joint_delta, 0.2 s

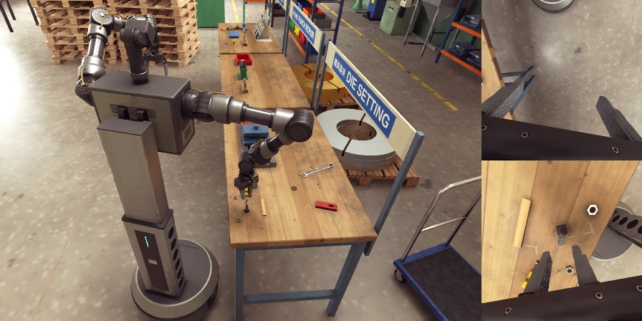R joints 42 92 -126 139 -9 -47 45, 77 -435 103, -1 -1 -100, -77 64 0, 32. L joints 125 19 -126 83 -72 35 149, 588 229 447, 0 0 -100, 0 100 0, 110. Torso joints 929. Base. Camera -960 -649 1163, 76 18 -62, 24 -97 1

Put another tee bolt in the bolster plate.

R472508468495592512425500 L500499500499500500500500 B500500500
